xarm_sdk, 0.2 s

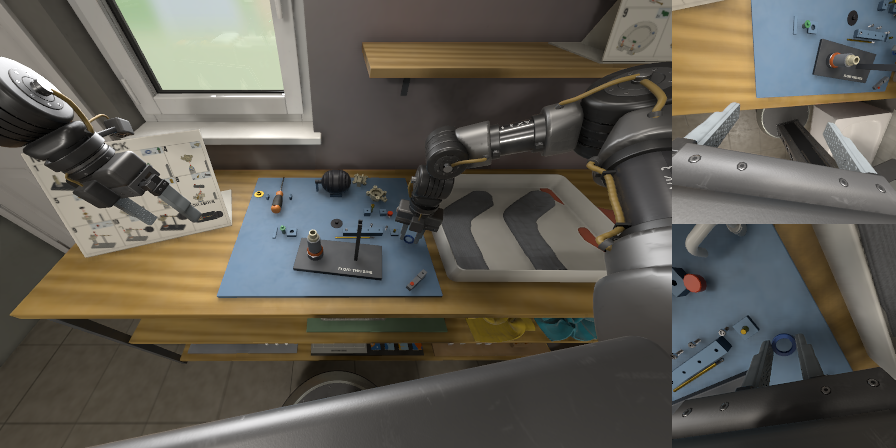R 490 -296 865, 0 0 -100, -50 -87 0, 31. L 450 245 1097, 0 -31 -95, -34 -89 29, 110. Base. Head -9 50. Camera 127 -13 1401, 64 -10 -76, -16 -99 0
right.set_servo_cartesian([490.0, -295.7, 865.4, -180.0, -0.2, -30.0])
right.set_gripper_position(237)
left.set_servo_cartesian([450.3, 244.6, 1096.9, 163.1, -6.1, -19.0])
left.set_gripper_position(850)
base.move(0.0, 0.0, 0.0)
head.move(-9.3, 49.6)

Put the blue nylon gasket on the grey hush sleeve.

right.set_servo_cartesian([506.8, -267.3, 890.8, -180.3, 0.0, -30.2])
right.set_gripper_position(206)
left.set_servo_cartesian([450.1, 245.0, 1096.8, 163.1, -6.1, -19.0])
base.move(0.1, 0.0, 0.0)
